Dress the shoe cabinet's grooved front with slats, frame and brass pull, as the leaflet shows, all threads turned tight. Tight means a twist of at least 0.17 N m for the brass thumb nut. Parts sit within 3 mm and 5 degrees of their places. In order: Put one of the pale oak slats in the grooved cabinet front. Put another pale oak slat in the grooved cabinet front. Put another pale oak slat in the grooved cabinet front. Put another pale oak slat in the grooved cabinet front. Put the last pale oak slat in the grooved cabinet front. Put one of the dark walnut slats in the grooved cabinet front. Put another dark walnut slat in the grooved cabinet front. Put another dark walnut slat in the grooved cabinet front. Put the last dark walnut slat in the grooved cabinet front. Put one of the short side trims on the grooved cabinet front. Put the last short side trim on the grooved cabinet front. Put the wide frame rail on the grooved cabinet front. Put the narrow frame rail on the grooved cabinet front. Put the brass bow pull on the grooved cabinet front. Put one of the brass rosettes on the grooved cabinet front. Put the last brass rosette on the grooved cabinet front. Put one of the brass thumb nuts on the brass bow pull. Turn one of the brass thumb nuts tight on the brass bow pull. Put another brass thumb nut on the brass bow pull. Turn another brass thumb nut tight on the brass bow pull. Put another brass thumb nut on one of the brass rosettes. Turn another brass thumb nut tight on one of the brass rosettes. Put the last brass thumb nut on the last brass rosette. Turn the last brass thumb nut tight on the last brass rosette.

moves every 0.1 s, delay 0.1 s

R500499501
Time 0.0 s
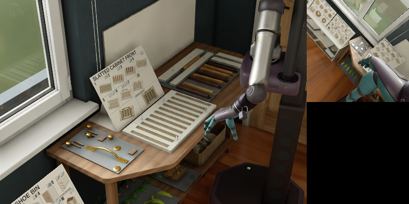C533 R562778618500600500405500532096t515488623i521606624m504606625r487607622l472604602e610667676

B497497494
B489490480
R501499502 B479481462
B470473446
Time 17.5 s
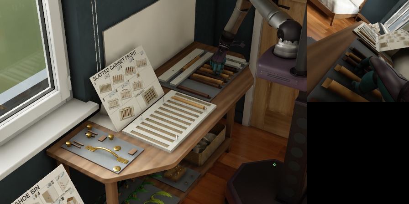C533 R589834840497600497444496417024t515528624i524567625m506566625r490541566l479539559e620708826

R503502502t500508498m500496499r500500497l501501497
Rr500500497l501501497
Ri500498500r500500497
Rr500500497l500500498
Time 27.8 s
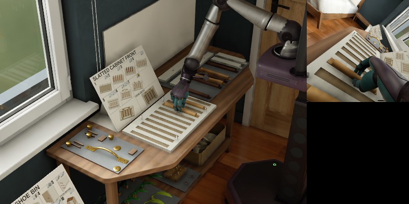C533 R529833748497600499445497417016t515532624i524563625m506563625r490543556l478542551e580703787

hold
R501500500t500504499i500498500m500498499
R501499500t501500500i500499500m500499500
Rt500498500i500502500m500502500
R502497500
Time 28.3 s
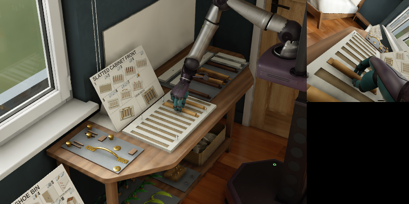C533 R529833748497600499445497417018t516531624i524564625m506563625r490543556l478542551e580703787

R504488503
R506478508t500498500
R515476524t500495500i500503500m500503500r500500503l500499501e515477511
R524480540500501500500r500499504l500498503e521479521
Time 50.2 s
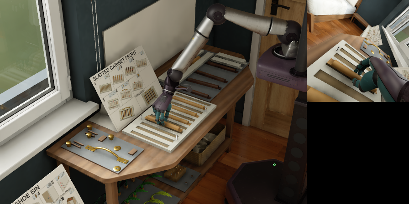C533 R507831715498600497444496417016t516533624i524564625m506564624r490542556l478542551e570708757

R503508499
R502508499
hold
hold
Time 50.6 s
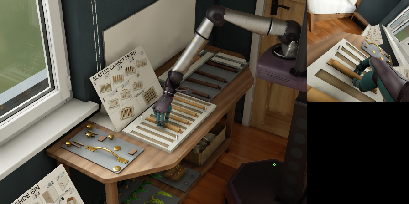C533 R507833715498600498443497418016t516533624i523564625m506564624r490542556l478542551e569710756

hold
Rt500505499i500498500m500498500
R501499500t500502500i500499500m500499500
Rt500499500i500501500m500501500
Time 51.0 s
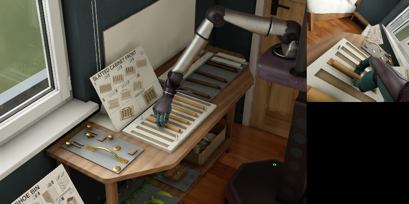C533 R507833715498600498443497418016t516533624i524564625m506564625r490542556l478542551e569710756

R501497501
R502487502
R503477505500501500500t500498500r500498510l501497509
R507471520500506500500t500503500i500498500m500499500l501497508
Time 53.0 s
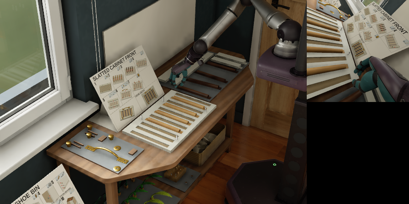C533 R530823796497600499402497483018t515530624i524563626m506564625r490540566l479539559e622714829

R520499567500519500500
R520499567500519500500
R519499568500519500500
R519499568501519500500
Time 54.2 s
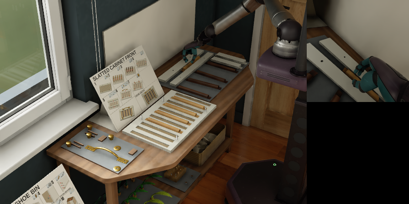C533 R548824864497600501412497547018t515530624i524563626m506564625r490540566l479539559e640715834

R509517529501509500500
R505516513
hold
hold
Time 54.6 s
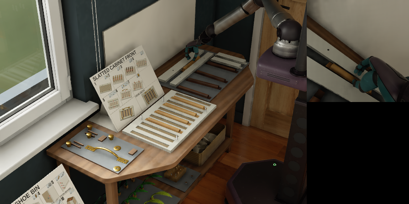C533 R551829874497600502417496556018t515530624i524563626m506564625r490540566l479539559e639719834

hold
R500499499
hold
R499500499
R498502498
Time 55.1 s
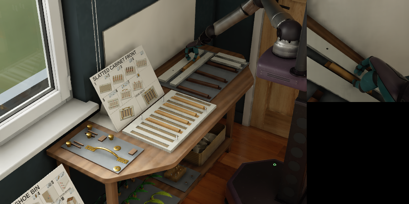C533 R551829874497600502417496556018t515530624i524563626m506564625r490540566l479539559e638720834

R498506498499500500500
R498511498
R500511499
R501508498
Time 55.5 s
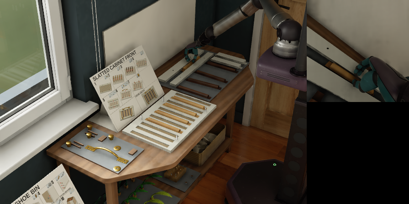C533 R550832874497600501417497556018t515530624i524563626m506563625r490540566l479539559e637722834

R503503498
R505503496
R508503494t500494500i500508500m500507500
R510503493t500493500i500508500m500508500
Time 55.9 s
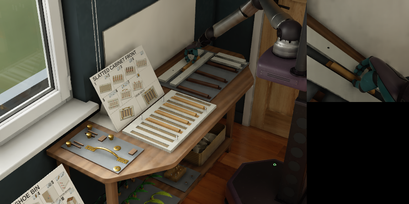C533 R551832873496600502417496556019t515531624i524565626m506565625r490540566l479539559e637722834

R511503492t500491500i500508499
R511503492t500492500
R511503492t500492501
R512503491t499492501i500498500
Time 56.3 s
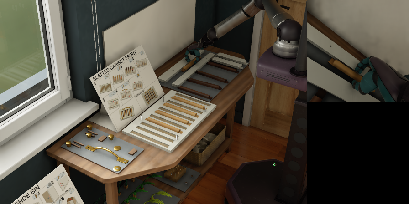C533 R554832872497600502417496556030t516528623i524573625m506572625r490540566l479539559e641722835

R511502492t499491502i500496501m500498500
R511502492t499491502
R509502493t499490502m500498500
hold
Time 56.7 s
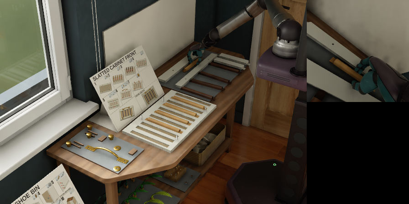C533 R557832869497600501417497556029t515526624i524570626m506570625r490540566l479539559e646723835

Rt499491501
Rt499491501
Rt500491501
hold
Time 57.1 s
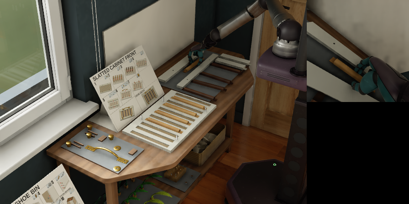C533 R557832869497600501417497556031t515524624i524570626m506569625r490540566l479539559e646723836

R502502499t500500501i500496500m500496500
R497503501501502500500t500502500i500497500m500498500
R493504504501504500500t501506499i499495499m500497499r500500497l500500498
R492505504t501508498i499495499m500496499l501500497
R494504503t500508498r500500497
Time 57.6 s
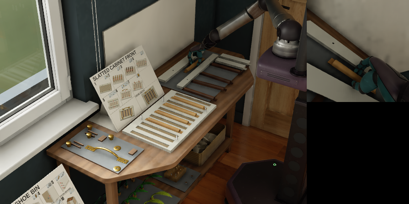C533 R555834870497600502419497559021t516529624i523565625m506566624r490540564l479539558e645726836

R498504500i500497499r500500497l501501497
R500502500r500500497
Rt500502500l500500498
Rt501503500i500498500m500499500r500500497l500500498
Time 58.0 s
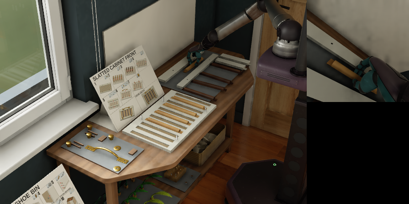C533 R555835871497600502419496559017t515531623i523563625m506563624r490540559l479540554e645727835

Rl500500498
R501498499t501505499i500497500m500498500r500501497l500501498
R501489499t501506499m500497500l500501498
R500478496i500496499m500497499
R495468485500496500500r500501499l500501499
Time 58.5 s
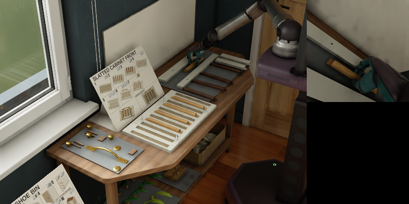C533 R555831870497600502419496559016t516532624i524562625m507563625r490541557l478541552e645724835

R490465469500492500500t500506499i499495499m500497499l500501499
R484474453500487500500t500507498i499496499
R481486441500485500500r499501499
R479495436500483500500
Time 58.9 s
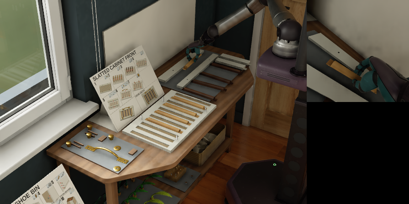C533 R550823858497600502413496549016t515532624i523562625m507563625r490542556l478542551e645717835

R479499434500483500500
R478499433500482500500
R478500433499482500500
R478499433499482500500
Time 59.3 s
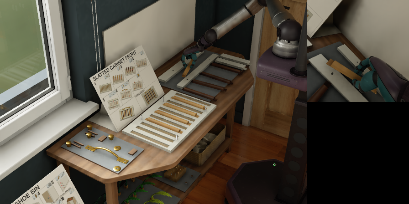C533 R543823836497600502405496530016t515532624i523562625m507563625r490542556l478542551e642718834

R478499433499482500500t502507498i500496499m499496499r500501500
R478499433500482500500
R478499433500482500500
R479499434500482500500
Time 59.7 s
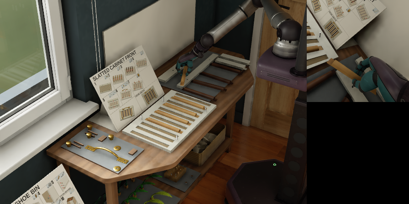C533 R535823814497600500401497510015t516532624i524562625m506562625r490543556l478542551e633719833

R479499434500483501500
R479499434500483501500e461499486
R478499433499483500500e457497482
R478499434500482500500e453494478
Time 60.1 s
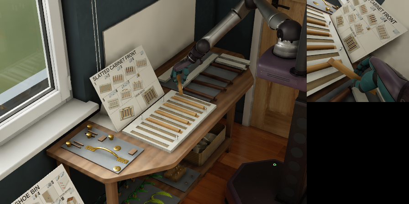C533 R528823792496600500401496490015t517532624i524562625m506562625r490543556l478542551e620719829

R478499434500482500500e453495475
R479499434500482500500e452494471
R479499434500482500500e451491466
R479499435500483500500e450487460
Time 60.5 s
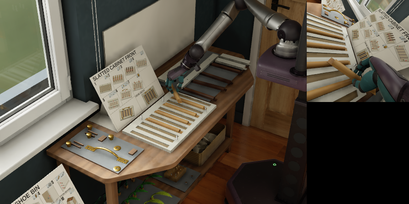C533 R520823770497600499405497469015t517532624i524562625m506562625r490543556l478542551e605717820

R479498435500483501500e449481452
R481499439499484501500e450477445
R483500444499485500500e450468431
R483500446500485500500
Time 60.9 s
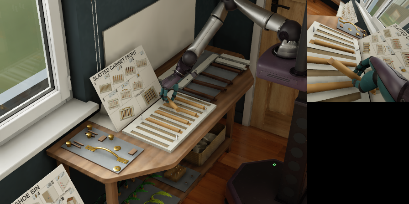C533 R514824749497600498412497452015t517532624i524562625m506562625r490543556l478542551e588709802

R480498443500485501500
R477495438500483501500
R478495435500483501500
R479497435500482500500t500508498i499495499
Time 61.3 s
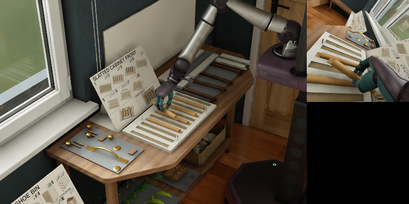C533 R506823729497600497423496436015t517532624i524562625m506562625r490543556l478542551e574699766

R480498435500483500500e488514431
R480501436501483500500e491521438
R481506438501483501500
R484513448500486501500
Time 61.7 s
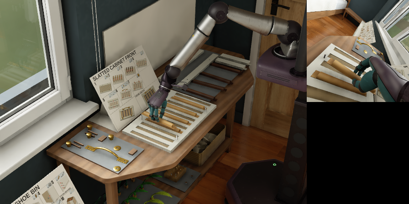C533 R498824705498600498439497421015t516532624i524562626m506562625r490543556l478542551e570705745

R490520465500491501500
R495520482500495500500
R499514494
hold
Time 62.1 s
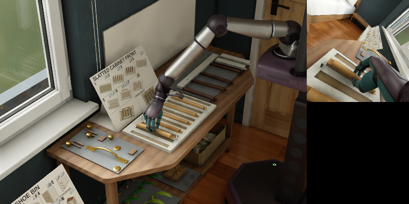C533 R496830698498600497444497417015t516532624i524562626m506562625r490543556l478542551e569715737

hold
hold
R502501500501501502500
R502504500502501503500
R502507499502501504500
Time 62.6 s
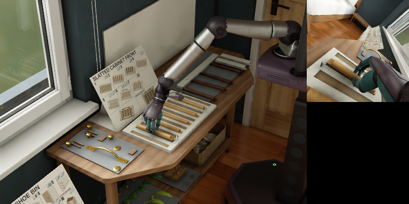C533 R496831698497600498444497417015t516532624i524562626m506562625r490543556l478542551e569715737

R501508500
R501506500
hold
hold
